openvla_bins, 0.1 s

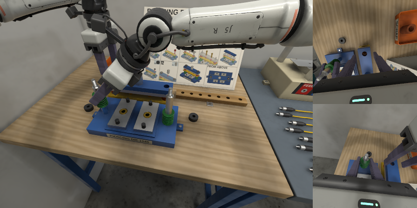R -174 -24 401, -67 43 60, 19 -69 70, 35. L -164 -108 501, 0 71 70, 19 -69 70, 68. Base. Head -3 45. Camera 366, 0 -71 -70

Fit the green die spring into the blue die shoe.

128 135 134 128 128 128 48 128 128 128 128 128 128 135 128 128 128 128 128
